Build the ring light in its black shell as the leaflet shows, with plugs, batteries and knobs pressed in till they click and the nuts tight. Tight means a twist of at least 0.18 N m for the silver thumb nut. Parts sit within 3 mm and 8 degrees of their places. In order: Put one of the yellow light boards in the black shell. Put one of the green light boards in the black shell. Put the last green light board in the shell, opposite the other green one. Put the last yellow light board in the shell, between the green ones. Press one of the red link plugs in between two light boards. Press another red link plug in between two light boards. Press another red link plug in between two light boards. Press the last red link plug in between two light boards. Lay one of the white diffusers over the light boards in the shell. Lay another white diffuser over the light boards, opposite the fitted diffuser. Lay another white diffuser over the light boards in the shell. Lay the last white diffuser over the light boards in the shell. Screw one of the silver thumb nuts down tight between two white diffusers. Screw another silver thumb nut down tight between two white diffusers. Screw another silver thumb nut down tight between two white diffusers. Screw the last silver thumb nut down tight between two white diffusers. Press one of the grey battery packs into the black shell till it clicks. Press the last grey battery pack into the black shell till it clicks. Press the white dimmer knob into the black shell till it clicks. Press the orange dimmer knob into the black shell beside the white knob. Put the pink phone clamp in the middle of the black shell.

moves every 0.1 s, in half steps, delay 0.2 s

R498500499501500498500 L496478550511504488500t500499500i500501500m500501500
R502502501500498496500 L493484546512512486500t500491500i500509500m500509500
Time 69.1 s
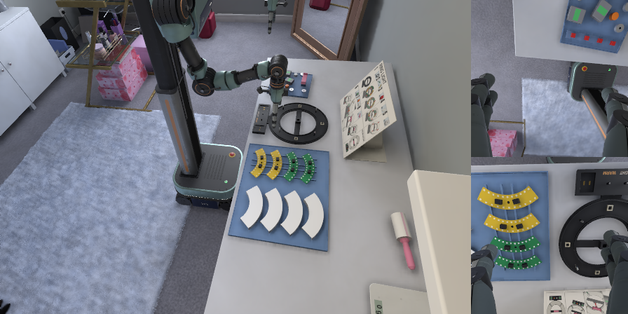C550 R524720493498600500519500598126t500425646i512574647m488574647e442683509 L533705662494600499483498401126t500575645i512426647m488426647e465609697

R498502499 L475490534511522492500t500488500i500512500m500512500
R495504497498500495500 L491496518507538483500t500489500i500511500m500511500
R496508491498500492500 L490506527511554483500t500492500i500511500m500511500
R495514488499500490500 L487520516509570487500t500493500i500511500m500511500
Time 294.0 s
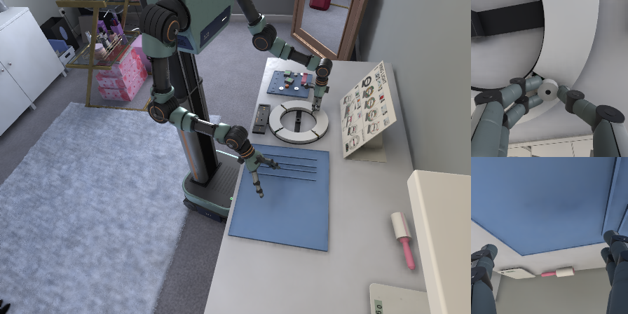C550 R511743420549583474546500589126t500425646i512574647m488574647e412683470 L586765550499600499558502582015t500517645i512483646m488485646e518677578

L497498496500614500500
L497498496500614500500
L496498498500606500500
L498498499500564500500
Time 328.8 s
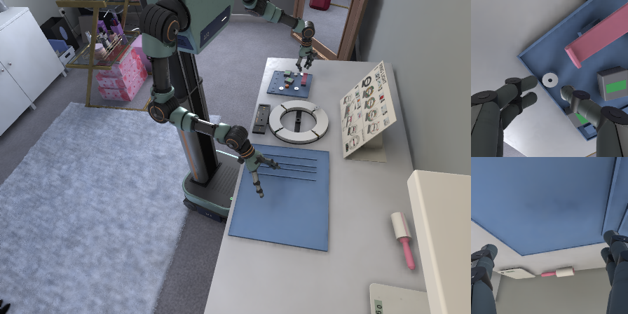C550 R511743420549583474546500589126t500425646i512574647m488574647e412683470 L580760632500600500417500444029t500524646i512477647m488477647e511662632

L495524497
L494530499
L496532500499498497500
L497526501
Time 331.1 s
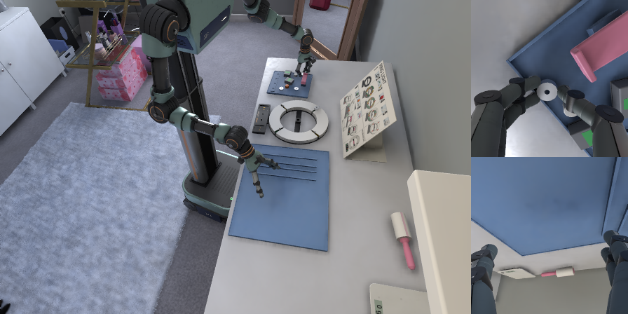C550 R511743420549583474546500589126t500425646i512574647m488574647e412683470 L580770632501600500418501443019t500518646i512481647m488481647e514667624

hold
Li500511496
hold
hold
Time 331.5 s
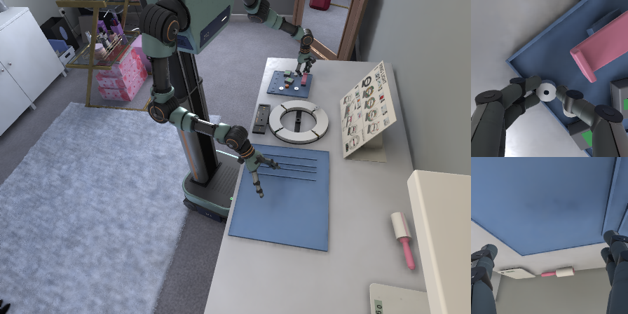C550 R511743420549583474546500589126t500425646i512574647m488574647e412683470 L580770632501600500418501443017t500516645i512482647m488481646e514667624

L496492500
L496482500
L497458501t500490496i500509497m500507498
L496440498500498500500t500492497i500507498m500506499
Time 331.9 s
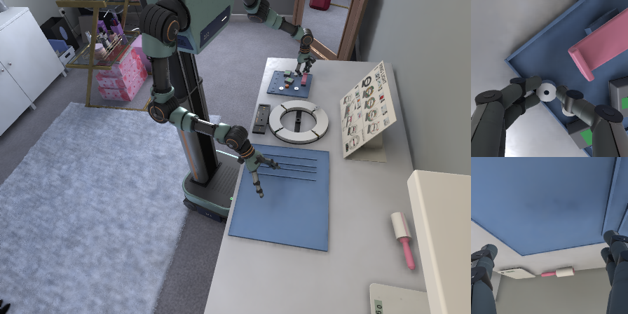C550 R511743420549583474546500589126t500425646i512574647m488574647e412683470 L580769632500600500418500443016t500516645i512483647m488482646e513666626

L486428479500492500500t500491497i500508498
L473432454500486500500t500490496i500509497m500507498
L455458423500476500500t500489495i500510496m500509497
L445484400500464500500t500488495i500511496
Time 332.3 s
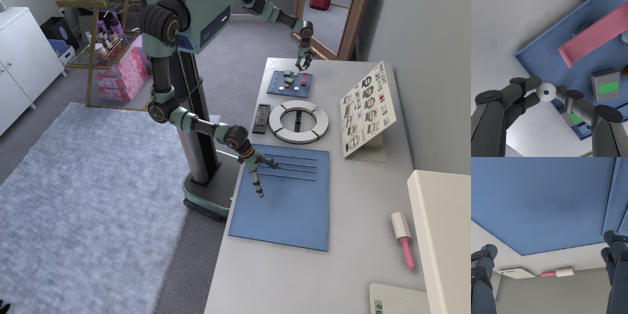C550 R511743420549583474546500589126t500425646i512574647m488574647e412683470 L577755627501600501421501439017t500516645i512482647m488481647e507660637

L438496387499452502500t500490497i500509497m500507498
L439498390497448501500t500492497i500507497m500506498
L438498392498442499500i500507498
L438498392500434500500
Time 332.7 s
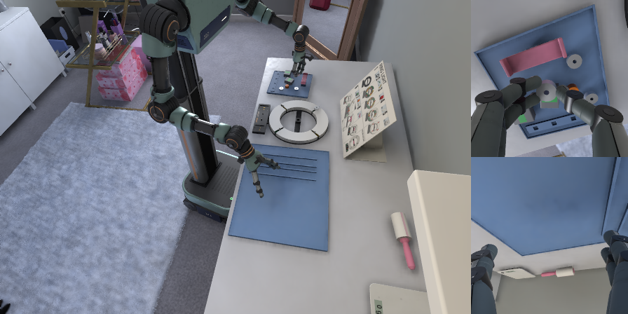C550 R511743420549583474546500589126t500425646i512574647m488574647e412683470 L564753605500600500444501417017t500516646i512483647m488482646e497665635

L439498390500428500500t500491497i500508498
L441498391500424500500t500490496i500509497m500507498
L440500388500418500500t500489495i500510496m500508497
L442500392500416500500t500488495m500509497
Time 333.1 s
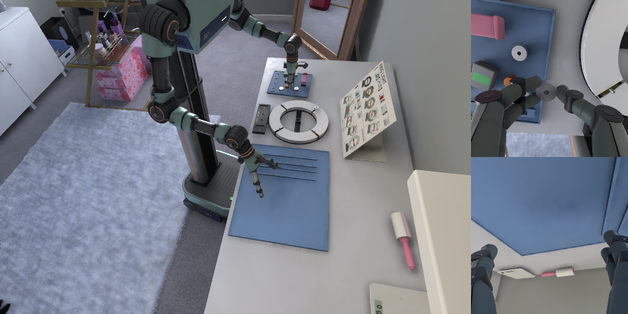C550 R511743420549583474546500589126t500425646i512574647m488574647e412683470 L551753581500600501494501400017t500516645i512482647m488481646e484677619

L447498404500422500500
L457498424500436500500i500510497
L468498446500452500500
L478498465500468500500t500492497i500507498m500506498
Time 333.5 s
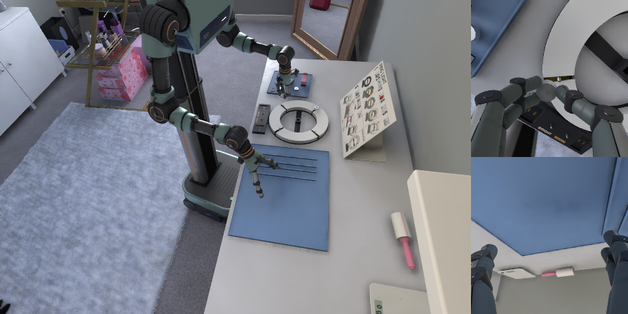C550 R511743419549583474546500589126t500425646i512574647m488574647e412683470 L540753560500600501548501412016t500516645i512483646m488482646e471683597

L489500483500484500500
hold
hold
hold
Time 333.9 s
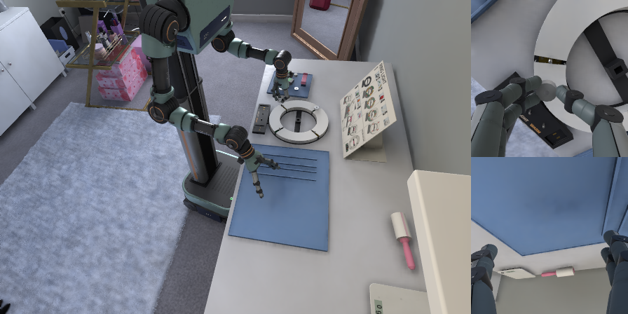C550 R511743420549583474546500589126t500425646i512574647m488574647e412683470 L538753555500600501561501421017t500516645i512483647m488481646e468683591

hold
hold
L498500504
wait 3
L506502506
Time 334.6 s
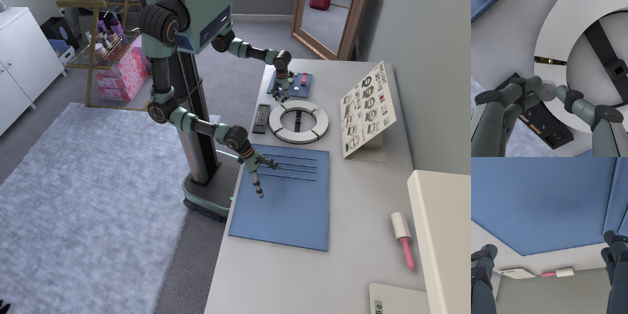C550 R511743420549583474546500589126t500425646i512574647m488574647e412683470 L538754556500600501561501420017t500516645i512483647m488481646e468683592

L515506510501500503500
L523514512
L524522515504500502500
L517528511
L508528507
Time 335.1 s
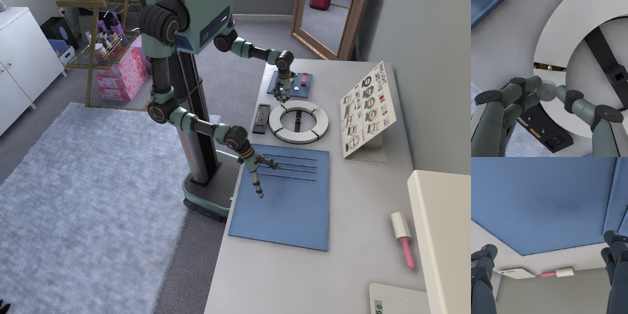C550 R511743420549583474546500589126t500425646i512574647m488574647e412683470 L541756558498600502561503420017t500516645i512483647m488481646e474684593

L501522503500500500500
L499516502
hold
hold
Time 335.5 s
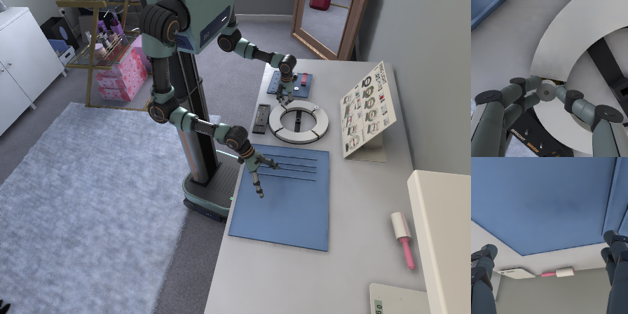C550 R511743420549583474546500589126t500425646i512574647m488574647e412683470 L543761559498600503561504421017t500516645i512483647m488481646e476684593

hold
hold
L497500501
L498502499
L498504499503500499500
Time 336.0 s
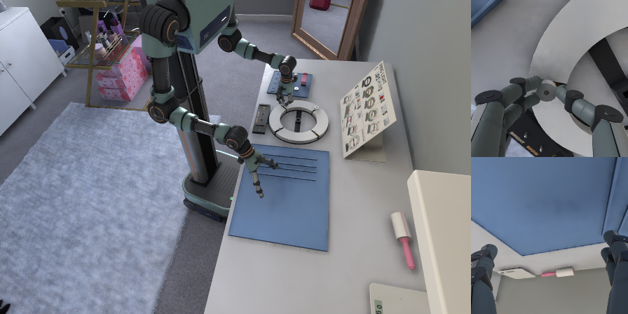C550 R511743420549583474546500589126t500425646i512574647m488574647e412683470 L543762559498600503561504421017t500516645i512483647m488481646e476684593

L500506500
L499508502
L499510502
L497508501
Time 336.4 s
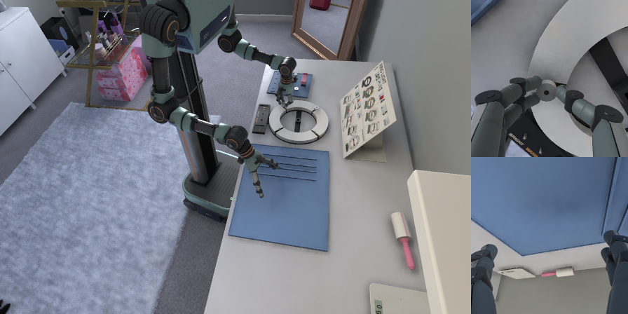C550 R511743420549583474546500589126t500425646i512574647m488574647e412683470 L543764559498600504561505421017t500516645i512483647m488481646e476684592

L499498502i500508497m500508497
L497498501t500491497i500509497
hold
hold
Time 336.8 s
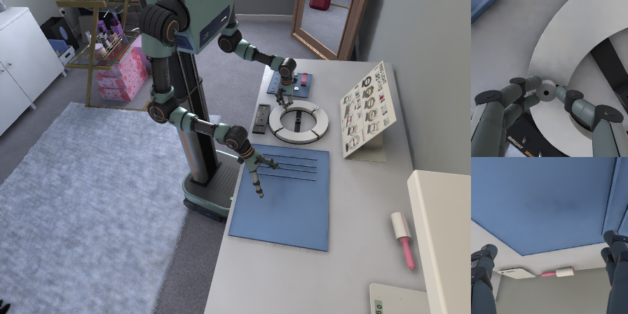C550 R511743420549583474546500589126t500425646i512574647m488574647e412683470 L543765559498600504561505421017t500516645i512483647m488481646e477684592

hold
hold
L497498501500522500500t500492497i500507498m500507498
L498498499500548500500
L496500498500578500500
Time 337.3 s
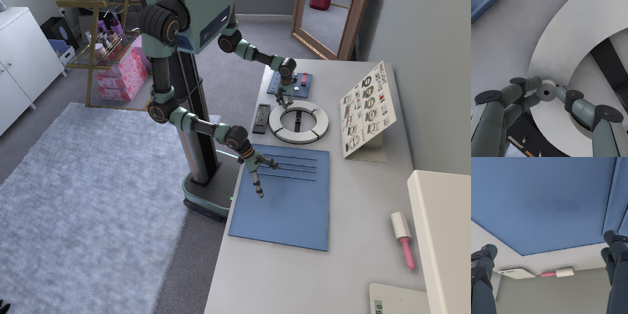C550 R511743420549583474546500589126t500425646i512574647m488574647e412683470 L543765559498600504559505420017t500516645i512483647m488482646e476684592

L494500499500598500500
L494498499500608500500
L496500500500612500500t500491497i500509497
L495500502500612500500t500490496m500509497
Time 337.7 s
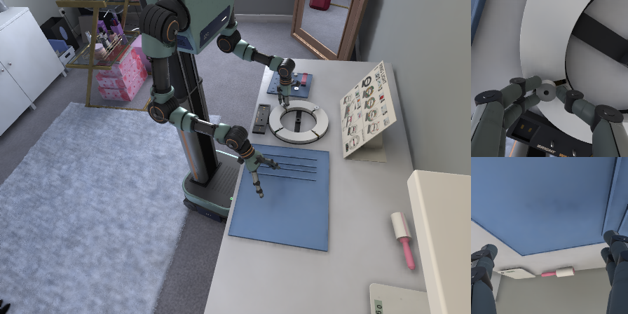C550 R511743420549583474546500589126t500425646i512574647m488574647e412683470 L543765558501600505512505401017t500516645i512482647m488482646e475684591

L495498502500612500500t500489496i500510497
L495498502499614502500
L496500503499612502500
L496500503498612499500m500510497
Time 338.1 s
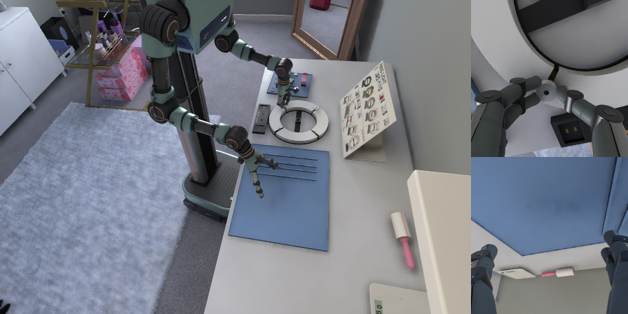C550 R511743420549583474546500589126t500425646i512574647m488574647e412683470 L542765558504600503427505432016t500516645i512482647m488481646e472684593

L496498503498612499500
L498498504500612500500
L498498504500612500500
L498498504500614500500t500491497i500508497m500508497
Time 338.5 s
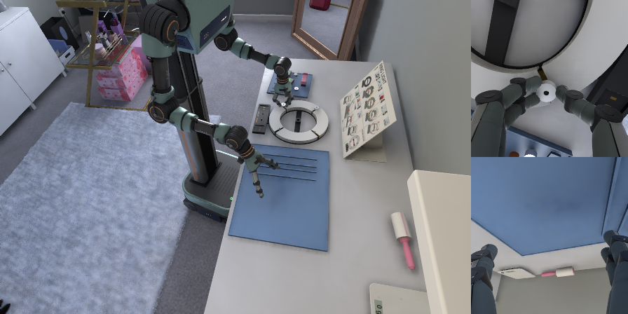C550 R511743420549583474546500589126t500425646i512574647m488574647e412683470 L542765559504600499400504498016t500516645i512483647m488481646e472683595

L500500504500614500500t500490496i500509497m500509497
L501500503500612500500t500489496
L501498503500614500500t500490496i500508497m500508497
L501498503500612500500t500489496i500509497m500509497
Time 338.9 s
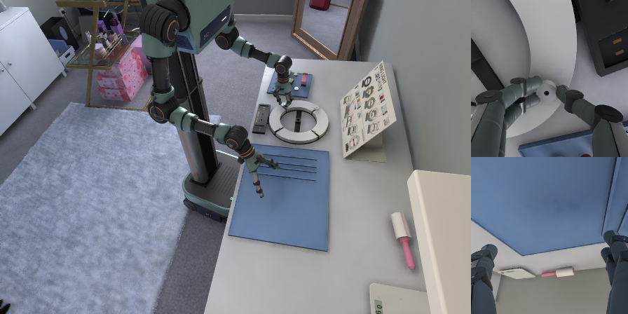C550 R511743420549583474546500589126t500425646i512574647m488574647e412683470 L542765560502600496439504579016t500516645i512483647m488482646e474683598

L502500501500612500500
L502498501500612500500
L501498498500610500500
L501500498500610500500
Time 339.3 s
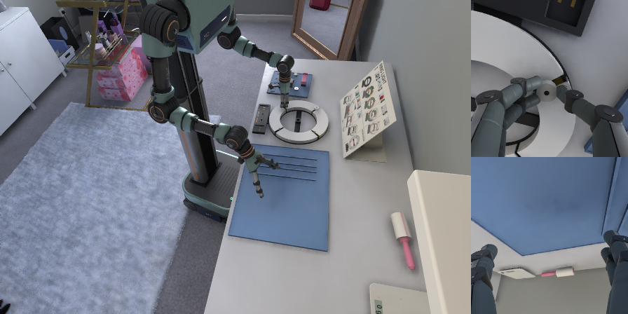C550 R511743420549583474546500589126t500425646i512574647m488574647e412683470 L542765560498600496519504598016t500516646i512483647m488482646e476684598

L501498498500614500500
L501498498500614500500
L499498497500610500500
L500498496500612500500
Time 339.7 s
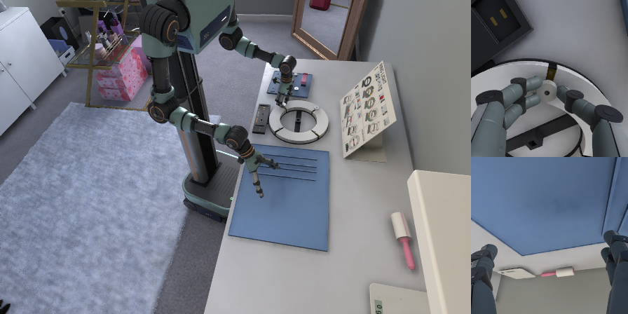C550 R511743420549583474546500589126t500425646i512574647m488574647e412683470 L543765560495600499585504552016t500516646i512483647m488482646e478684595

L499498497500604500500
L498498499500566500500
L498498499500526500500
hold
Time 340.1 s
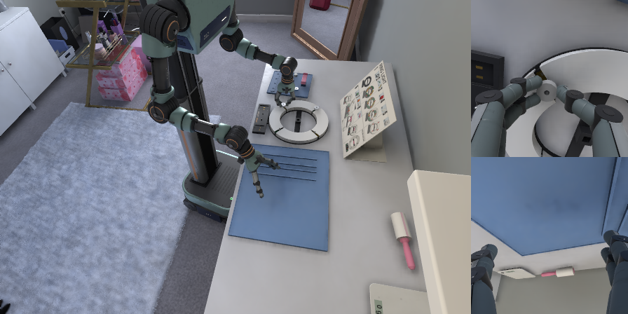C550 R511743420549583474546500589126t500425646i512574647m488574647e412683470 L544765560496600502599505485016t500516646i512483647m488482646e478684593

hold
L497498501500494500500t500491497i500507498m500506498
L497498501498484499500t500497499i500502499m500502499
L497498501498448499500t500501500i500499500m500499500
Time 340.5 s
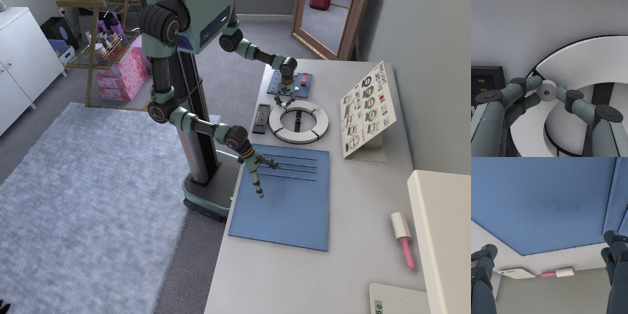C550 R511743420549583474546500589126t500425646i512574647m488574647e412683470 L544765559496600503596505474016t500516646i512483647m488482646e478684593

L496498503498410499500t500502500i500498500m500498500
L496500503499394497500t500503500i500497500m500497500
L496500503501390498500
L495498502501388498500m500499500
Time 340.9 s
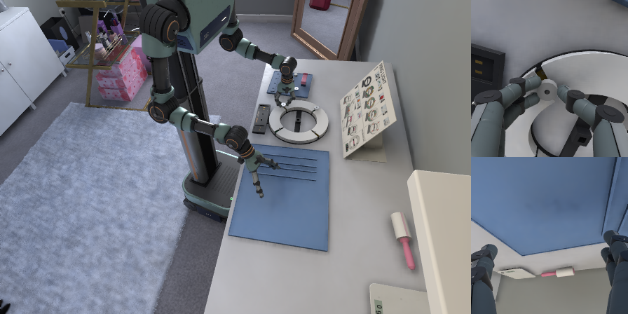C550 R511743420549583474546500589126t500425646i512574647m488574647e412683470 L543765559496600500599504511020t500518646i512482647m488480646e478684595

L495498502501388498500t500502500m500502500
L496500500501390498500
L498498499503390499500
L498498499503388499500m500500501
